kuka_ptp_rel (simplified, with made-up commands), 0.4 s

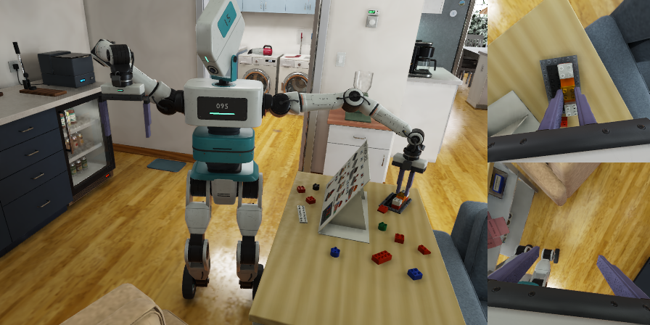R joints -21 135 40 97 -48 94 -147, 407 -303 394, 0 0 -100, 0 -100 0, 128. L joints 26 99 -77 45 -45 64 -103, 148 804 67, 0 0 -100, 63 78 0, 25. Torso joints 348. Base. Camera 1542 114 812, -91 -1 -41, -3 100 3

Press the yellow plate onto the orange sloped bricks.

R: PTP_REL {A1 -0.15, A2 0.53, A3 0.21, A4 -0.13, A5 0.23, A6 -0.03, A7 0.25}
L: PTP_REL {A1 -0.16, A2 -2.86, A3 -0.98, A4 -3.27, A5 1.05, A6 -0.33, A7 -1.37}
L: GRIP(0.0)
